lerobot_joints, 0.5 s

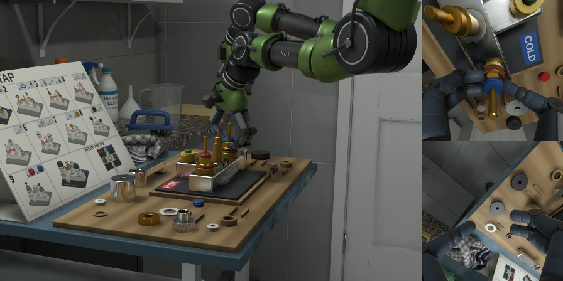R joints 6 6 100 -23 -72 -145, 547 -314 164, 0 0 -100, -75 66 0, 47, tips 0 -33 130, 12 32 130, -12 32 131. L joints -39 7 84 -9 -53 -166, 475 -80 82, -1 1 -100, 88 -47 -1, 21, tips 0 20 128, 12 -20 131, -12 -18 130. Torso joints 821. Base. Camera 52 1174 379, 34 -92 -21, -94 -35 0
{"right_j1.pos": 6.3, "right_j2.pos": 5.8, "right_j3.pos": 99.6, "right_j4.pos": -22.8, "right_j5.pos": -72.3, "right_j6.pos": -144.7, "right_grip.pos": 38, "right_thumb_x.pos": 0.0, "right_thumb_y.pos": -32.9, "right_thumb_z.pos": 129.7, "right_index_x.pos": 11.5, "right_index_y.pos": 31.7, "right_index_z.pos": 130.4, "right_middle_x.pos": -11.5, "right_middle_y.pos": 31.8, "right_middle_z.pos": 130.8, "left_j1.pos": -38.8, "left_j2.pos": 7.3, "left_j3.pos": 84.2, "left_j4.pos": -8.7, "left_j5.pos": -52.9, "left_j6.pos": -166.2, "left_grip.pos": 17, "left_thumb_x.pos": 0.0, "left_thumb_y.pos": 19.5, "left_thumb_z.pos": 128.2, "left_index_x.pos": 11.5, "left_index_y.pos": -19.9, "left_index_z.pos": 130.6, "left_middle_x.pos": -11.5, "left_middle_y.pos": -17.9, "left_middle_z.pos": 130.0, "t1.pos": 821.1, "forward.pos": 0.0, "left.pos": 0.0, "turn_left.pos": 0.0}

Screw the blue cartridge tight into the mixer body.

{"right_j1.pos": 6.3, "right_j2.pos": 5.8, "right_j3.pos": 99.7, "right_j4.pos": -22.7, "right_j5.pos": -72.3, "right_j6.pos": -144.7, "right_grip.pos": 38, "right_thumb_x.pos": 0.0, "right_thumb_y.pos": -33.3, "right_thumb_z.pos": 130.1, "right_index_x.pos": 11.5, "right_index_y.pos": 32.0, "right_index_z.pos": 130.6, "right_middle_x.pos": -11.5, "right_middle_y.pos": 32.0, "right_middle_z.pos": 131.1, "left_j1.pos": -42.1, "left_j2.pos": 8.9, "left_j3.pos": 82.2, "left_j4.pos": -26.9, "left_j5.pos": -60.5, "left_j6.pos": -135.7, "left_grip.pos": 22, "left_thumb_x.pos": 0.0, "left_thumb_y.pos": 23.5, "left_thumb_z.pos": 128.6, "left_index_x.pos": 11.5, "left_index_y.pos": -24.4, "left_index_z.pos": 130.9, "left_middle_x.pos": -11.5, "left_middle_y.pos": -21.7, "left_middle_z.pos": 130.3, "t1.pos": 821.1, "forward.pos": 0.1, "left.pos": 0.0, "turn_left.pos": 0.0}
